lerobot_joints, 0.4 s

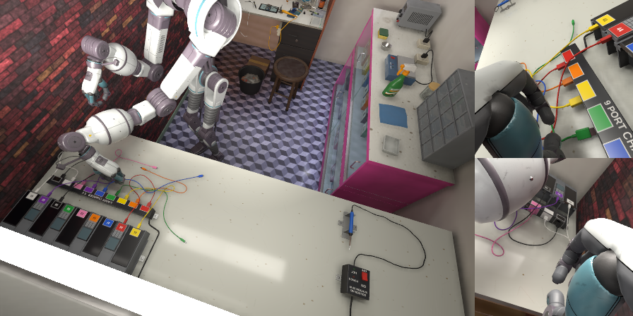R joints 25 5 -17 128 11 -107 5, 547 -54 199, 0 0 -100, 94 34 0, 2, tips 24 42 133, 27 75 135, 9 54 93. L joints 46 -12 12 72 -57 -115 104, 726 291 69, 10 5 -99, 56 -83 1, 5, tips 24 -40 133, 26 -76 135, 8 -54 92. Torso joints 568. Base. Camera 647 985 1102, -37 -34 -86, -73 68 5
{"right_j1.pos": 25.2, "right_j2.pos": 4.9, "right_j3.pos": -17.2, "right_j4.pos": 128.3, "right_j5.pos": 11.1, "right_j6.pos": -106.9, "right_j7.pos": 5.2, "right_grip.pos": 2, "right_thumb_x.pos": 24.2, "right_thumb_y.pos": 41.8, "right_thumb_z.pos": 133.0, "right_index_x.pos": 26.9, "right_index_y.pos": 74.6, "right_index_z.pos": 135.5, "right_middle_x.pos": 8.5, "right_middle_y.pos": 54.2, "right_middle_z.pos": 92.6, "left_j1.pos": 45.6, "left_j2.pos": -11.6, "left_j3.pos": 12.1, "left_j4.pos": 71.7, "left_j5.pos": -56.6, "left_j6.pos": -115.0, "left_j7.pos": 103.5, "left_grip.pos": 4, "left_thumb_x.pos": 24.3, "left_thumb_y.pos": -39.9, "left_thumb_z.pos": 132.6, "left_index_x.pos": 26.5, "left_index_y.pos": -76.2, "left_index_z.pos": 134.8, "left_middle_x.pos": 8.2, "left_middle_y.pos": -54.0, "left_middle_z.pos": 92.2, "t1.pos": 568.0, "forward.pos": 0.0, "left.pos": 0.0, "turn_left.pos": 0.0}

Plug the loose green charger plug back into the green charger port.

{"right_j1.pos": 25.3, "right_j2.pos": 4.8, "right_j3.pos": -17.3, "right_j4.pos": 128.5, "right_j5.pos": 11.0, "right_j6.pos": -107.1, "right_j7.pos": 5.2, "right_grip.pos": 1, "right_thumb_x.pos": 23.9, "right_thumb_y.pos": 41.1, "right_thumb_z.pos": 132.9, "right_index_x.pos": 26.7, "right_index_y.pos": 74.1, "right_index_z.pos": 134.8, "right_middle_x.pos": 7.8, "right_middle_y.pos": 54.2, "right_middle_z.pos": 92.9, "left_j1.pos": 42.8, "left_j2.pos": -8.2, "left_j3.pos": 7.9, "left_j4.pos": 71.5, "left_j5.pos": -50.8, "left_j6.pos": -115.2, "left_j7.pos": 106.5, "left_grip.pos": 3, "left_thumb_x.pos": 24.3, "left_thumb_y.pos": -41.7, "left_thumb_z.pos": 132.5, "left_index_x.pos": 26.6, "left_index_y.pos": -74.3, "left_index_z.pos": 134.6, "left_middle_x.pos": 8.2, "left_middle_y.pos": -54.9, "left_middle_z.pos": 92.9, "t1.pos": 567.6, "forward.pos": 0.1, "left.pos": 0.0, "turn_left.pos": 0.0}
